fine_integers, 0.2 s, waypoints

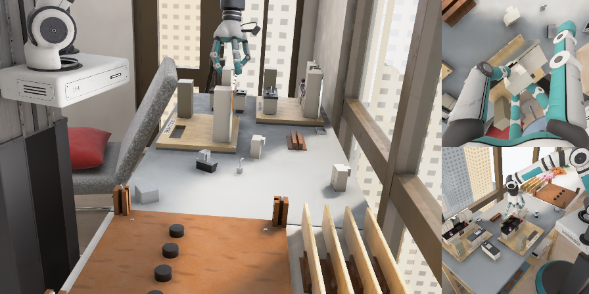R 453 329 225, 7 -27 -96, -96 -28 1, 39, tips 0 -28 147, 100 -33 140, 16 22 147, -16 22 147, -100 -33 140. Base. Camera 927 -974 518, -33 87 -37, 93 36 4
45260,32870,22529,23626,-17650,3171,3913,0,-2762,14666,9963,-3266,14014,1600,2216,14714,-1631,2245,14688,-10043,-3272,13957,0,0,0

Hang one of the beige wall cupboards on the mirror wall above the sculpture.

45205,32867,21922,23633,-17670,3173,2400,0,-2149,14450,10232,-3328,13825,1471,1707,14552,-1491,1743,14528,-10098,-3301,13912,26,-4,1
